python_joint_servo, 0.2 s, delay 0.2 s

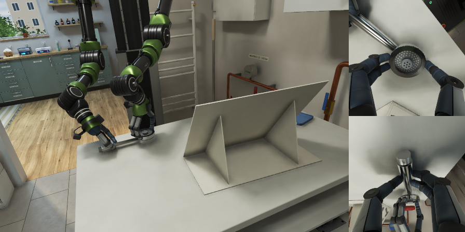R joints 11 6 78 42 -56 156, 541 -187 23, -6 47 -88, -99 -14 0, 15, tips 0 -17 145, 12 17 146, -12 14 145. L joints -33 38 37 -9 -113 -14, 521 -48 40, 0 -1 -100, -70 72 -1, 69, tips 0 45 145, 12 -41 142, -12 -41 143. Torso joints 781. Base. Camera 1327 -83 480, -89 18 -43, 23 97 -8
right.servo_j([0.194, 0.097, 1.370, 0.733, -0.979, 2.716])
right.gripper.move(0.015)
right.move_thumb(0.000, -0.017, 0.145)
right.move_index(0.012, 0.017, 0.146)
right.move_middle(-0.012, 0.014, 0.145)
left.servo_j([-0.577, 0.660, 0.649, -0.151, -1.979, -0.238])
left.gripper.move(0.069)
left.move_thumb(0.000, 0.045, 0.145)
left.move_index(0.012, -0.041, 0.142)
left.move_middle(-0.012, -0.041, 0.143)
torso.move(0.781)
base.move(0.000, 0.000, 0.000)

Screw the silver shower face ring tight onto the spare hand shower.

right.servo_j([0.194, 0.099, 1.366, 0.732, -0.977, 2.714])
right.gripper.move(0.001)
right.move_thumb(0.000, 0.001, 0.138)
right.move_index(0.012, -0.002, 0.138)
right.move_middle(-0.012, 0.001, 0.140)
left.servo_j([-0.672, 0.471, 0.968, -0.631, -1.731, -1.148])
left.gripper.move(0.054)
left.move_thumb(0.000, 0.037, 0.145)
left.move_index(0.012, -0.035, 0.141)
left.move_middle(-0.012, -0.035, 0.142)
